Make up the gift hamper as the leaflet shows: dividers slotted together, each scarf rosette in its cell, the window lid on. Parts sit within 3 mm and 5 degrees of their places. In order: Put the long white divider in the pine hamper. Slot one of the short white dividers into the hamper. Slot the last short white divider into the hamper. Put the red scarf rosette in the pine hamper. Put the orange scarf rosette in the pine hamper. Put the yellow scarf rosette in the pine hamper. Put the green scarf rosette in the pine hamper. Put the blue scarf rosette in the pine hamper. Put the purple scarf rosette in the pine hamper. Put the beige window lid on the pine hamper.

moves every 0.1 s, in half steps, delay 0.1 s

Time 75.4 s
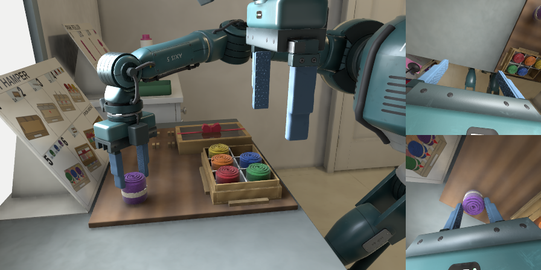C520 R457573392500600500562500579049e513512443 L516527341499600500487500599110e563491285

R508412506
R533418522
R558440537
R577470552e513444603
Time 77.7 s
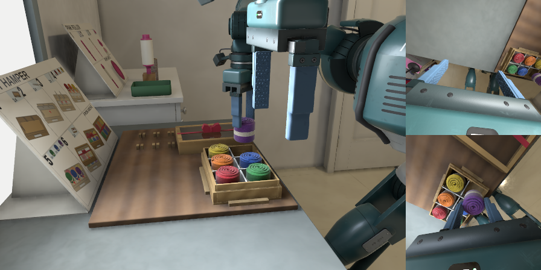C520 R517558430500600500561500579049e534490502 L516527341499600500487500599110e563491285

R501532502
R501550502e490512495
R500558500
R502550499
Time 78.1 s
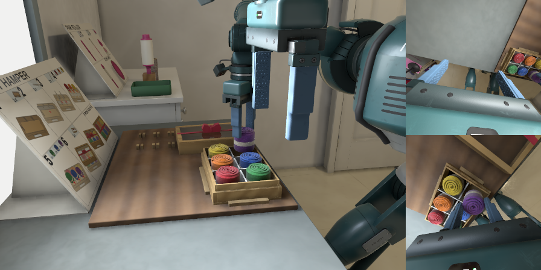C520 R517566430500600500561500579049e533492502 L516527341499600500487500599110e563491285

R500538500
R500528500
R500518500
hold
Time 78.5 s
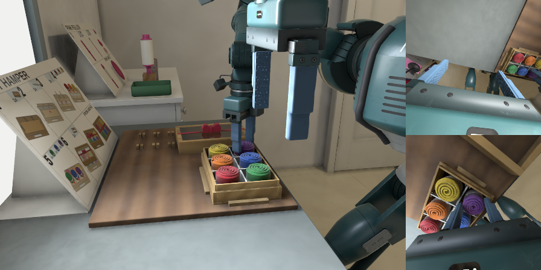C520 R517574430500600500561500579049e530495501 L516527341499600500487500599110e563492285

R500502500500500500511
hold
hold
hold
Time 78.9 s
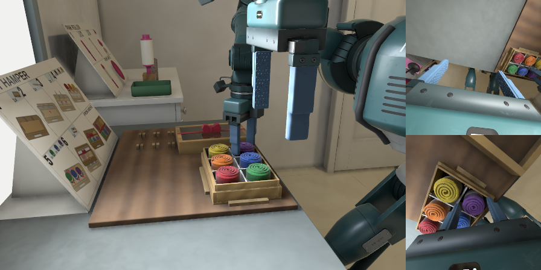C520 R517575430500600500561500579060e530496501 L516527341499600500487500599110e563492285

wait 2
R500480500
R500458503
R498438513500492500500
R494430527500484500482e535482531
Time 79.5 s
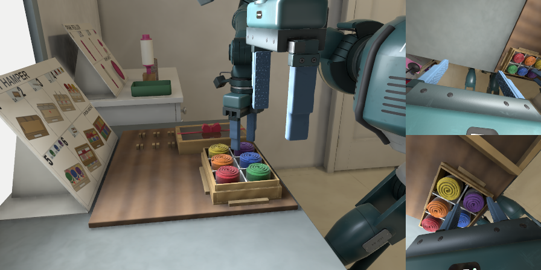C520 R517570430500600500561500579060e531494501 L516527341499600500487500599110e563492285

R490454546499474498500e540498542
R489484560499466498500
R485504568499464498500
R485506568500462497500
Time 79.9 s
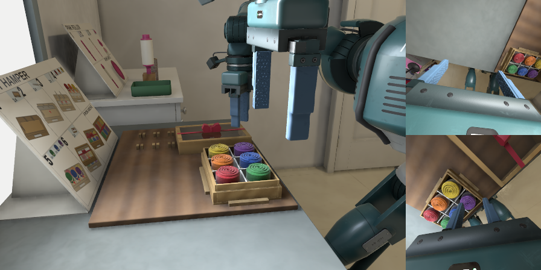C520 R515560439501600499546500589042e539495510 L516527341499600500487500599110e563492285

R485506568500462497500
R485506568502462499500
R485506568502462499500
R487504567502462499500
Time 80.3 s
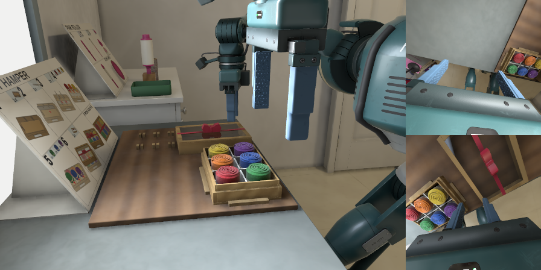C520 R512562454503600499519501598042e548503520 L516527341499600500487500599110e563492285

R487504564502464499500e535520525
R488504559502468499500
R490504543502476499500
R494502527502484499500
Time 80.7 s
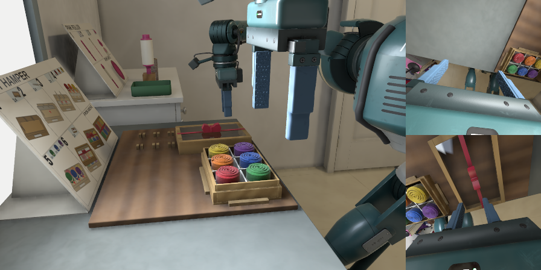C520 R510562468504600500492500600042e555508526 L516527341499600500487500599110e563491285

R498502513500492500500
R500500506
R500500500500500500500
hold
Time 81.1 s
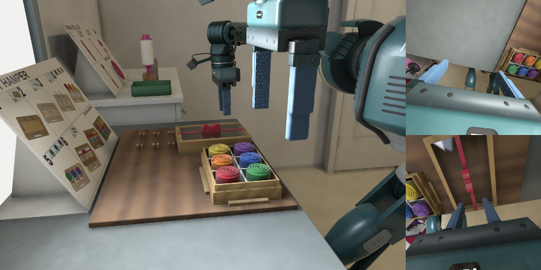C520 R509563472505600500485500599042e557510527 L516527341499600500487500599110e563491285

hold
hold
R485500498500500503490
R468502494
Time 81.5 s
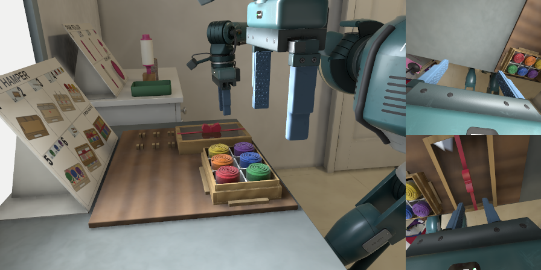C520 R509563472505600500485500599042e557510527 L516527341499600500487500599110e563491285

R455510488500500506500
R453522488498500507500
R467540492500500506500
R486552496
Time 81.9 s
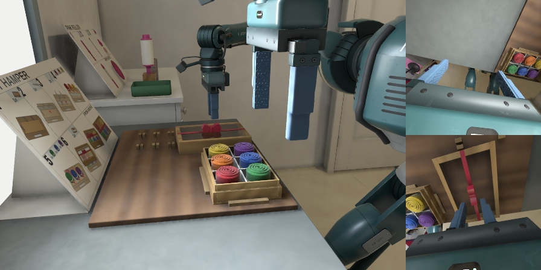C520 R499566470501600500485500599032e552508524 L516527341499600500487500599110e563491285

R496546498e497502500
R500530500498500501476e499500498
R500516500e500502500 L500500500
Re500502500
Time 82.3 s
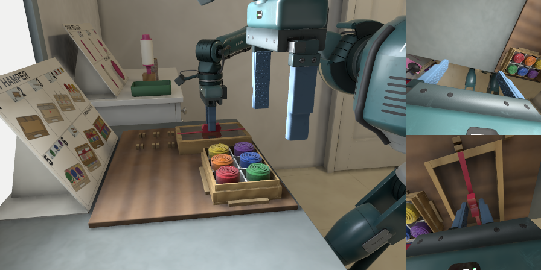C520 R498575469500600500485500599022e550509523 L516527341499600500487500599110e563492285

R500502500
hold
hold
R500482500
R500460500
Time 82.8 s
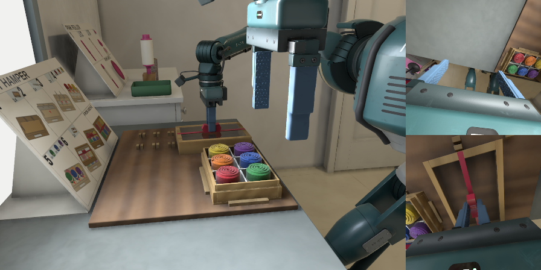C520 R498575469500600500485500599017e550509523 L516527341499600500487500599110e563492285

R500428500
R502410496500502500500
R504418483502514499500
R508440469502526499500
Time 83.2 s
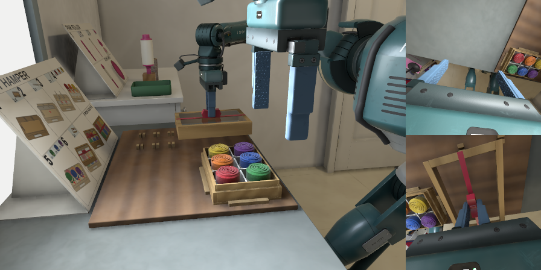C520 R498562469500600500486500599017e551506523 L516527341499600500487500599110e563492285

R510470460500532500500
R512492455500536500500e483474480
R512502453499538498500
R510504451499538498500
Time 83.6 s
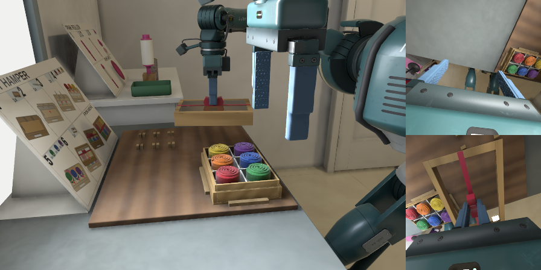C520 R500554461500600501509500600017e548501520 L516527341499600500487500599110e563492285

R512504453500538500500
R512504453500538500500
R512504453499538498500
R510504454499538498500
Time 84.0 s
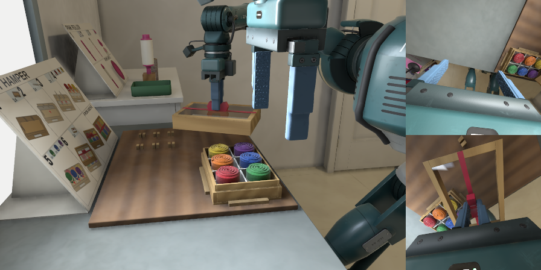C520 R503554451500600501537499593017e543497514 L516527341499600500487500599110e563492285

R510504454500540500500
R512502453498540501500e481476469
R512502453500538500500e481474466
R512502453500538500500e480478465
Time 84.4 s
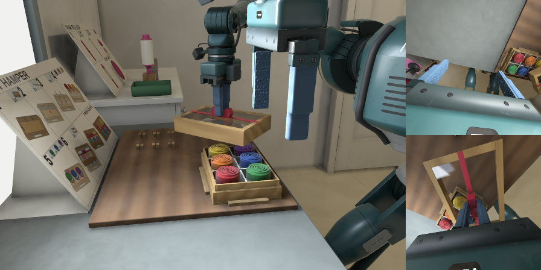C520 R505555441500600500562500578017e538493508 L516527341499600500487500599110e563491285

R510504454500538500500e481480463
R510504454499538498500
R510504454499538498500
R510504454500538500500
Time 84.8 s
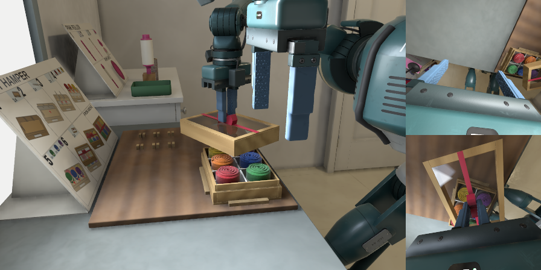C520 R507556431500600500582500557017e534488500 L516527341499600500487500599110e563492285

R512504453500538500500
R512502453500538500500
R510502457500536500500
R508502461498532501500
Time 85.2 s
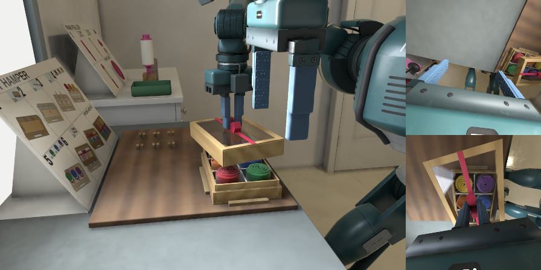C520 R510557420500600500595500532017e530485491 L516527341499600500487500599110e563491285

R508502469498524501500e496484471
R505502482500516500500e499488480
R502500490e499494490
hold
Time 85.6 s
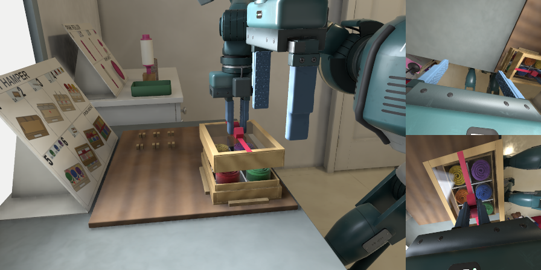C520 R511558414500600500599500513017e528482484 L516527341499600500487500599110e563491285

hold
hold
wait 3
R504510499504500507500
R506522498506500513500
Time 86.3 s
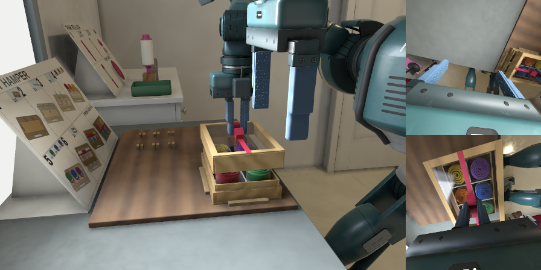C520 R511558413500600500599500513017e528481484 L516527341499600500487500599110e563492285

R505526496
R500522500
R497516503500500500500
R495508504
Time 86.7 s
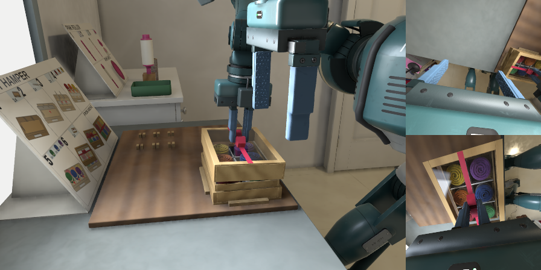C520 R512563413494600503599506513017e528481481 L516527341499600500487500599110e563492285

R495510504498500494500
R493516504494500487500
R496522501
R500522500499500498500
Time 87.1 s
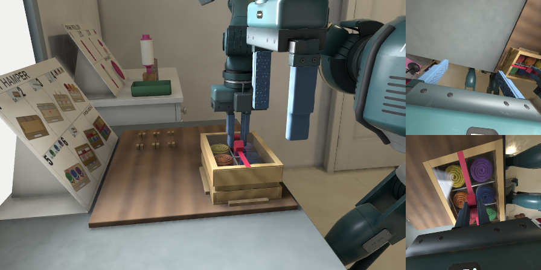C520 R511566414499600501599501512017e526484483 L516527341499600500487500599110e563492285

R502512499
hold
R500504500
hold
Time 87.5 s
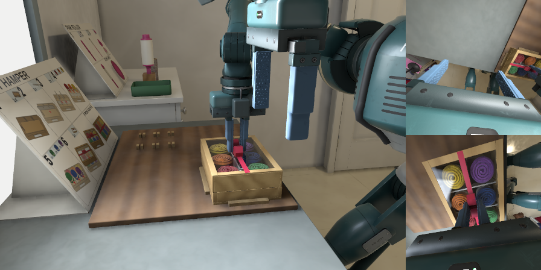C520 R511568414499600500599500512017e525485482 L516527341499600500487500599110e563491285

R500500500
hold
hold
hold
R500500500500500500513
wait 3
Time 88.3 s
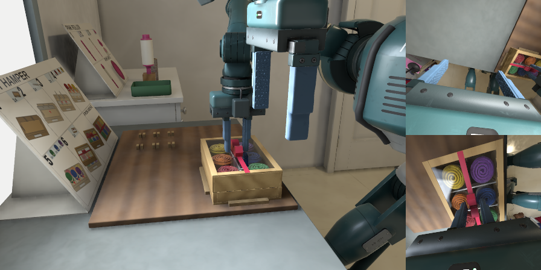C520 R511568414499600500599501512030e525485482 L516527341499600500487500599110e563492285

hold
R500488500
R500474500499500498500
R500450500
R500428500
